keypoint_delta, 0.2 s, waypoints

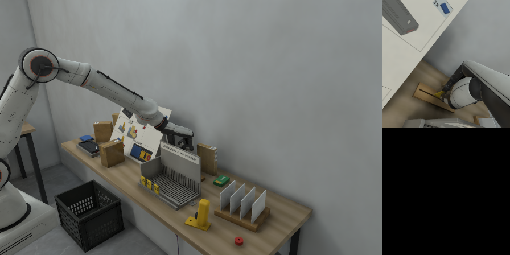R -53 567 1132, 14 98 -11, 84 -6 54, 0, tips 21 56 176, 24 75 179, 9 62 94, -14 58 84, -30 58 76. Base. Camera 643, -1 35 94, 100 3 0

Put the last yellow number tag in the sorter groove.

R505479496494500498497500493t501511497i501488495m500500497r499501497l500501498
